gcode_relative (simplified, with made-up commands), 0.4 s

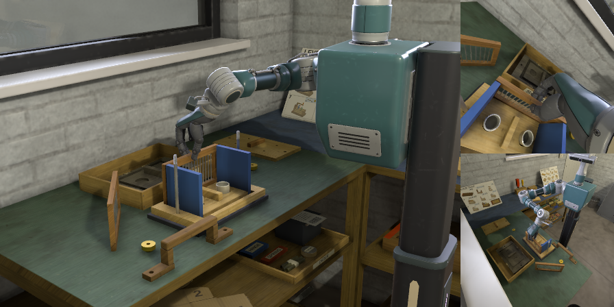R 529 -42 992, 2 0 -100, 99 -11 2, 8, tips 15 34 124, 23 58 125, 7 58 125, -10 43 56, -22 41 51. Base. Camera -316 1100 1486, 50 -80 -33, -85 -53 -1

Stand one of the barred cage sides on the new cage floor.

G91 G1 X0.0 Y0.0 Z0.0 A0.0 B0.0 C0.0 S15.1
M100 (thumb) -0.2 -4.6 1.3
M100 (index) 0.1 4.7 1.1
M100 (middle) -0.6 4.7 0.5
